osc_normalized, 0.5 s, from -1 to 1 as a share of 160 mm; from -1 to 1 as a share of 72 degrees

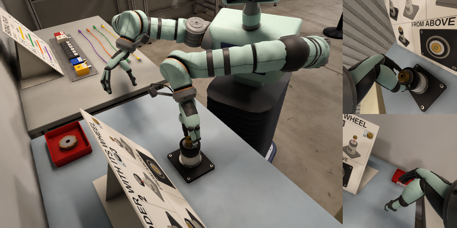R 599 -234 176, 21 35 -91, 87 -50 1, 70, tips 13 -2 105, 18 81 106, 4 81 106. L 629 35 104, 0 1 -100, -55 -84 -1, 21, tips 13 -16 104, 12 -63 105, 5 -36 62. Base. Camera 1042 286 619, -61 -45 -65, -55 83 -6

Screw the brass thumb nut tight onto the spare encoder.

[0.000, 0.000, 0.000, 0.000, 0.000, 0.000, -0.74, 0.000, 0.000, 0.000, 0.000, 0.000, 0.000, 0.000, 0.000, 0.000, 0.000, 0.000, 0.000, 0.000, 0.000, 0.000, 0.70, 0.000, -0.036, 0.000, 0.000, 0.031, 0.000, 0.000, 0.000, 0.000, 0.000, 0.000, 0.000]
